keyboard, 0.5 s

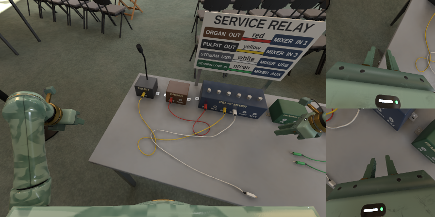R 503 523 288, -25 92 30, 79 2 61, 28. L -352 474 300, 1 92 39, 100 -1 -1, 31. Base. Head 0 52. Camera 619, 0 79 61, 100 0 0

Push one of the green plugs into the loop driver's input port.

R> d88 f23 s67 q32 j2
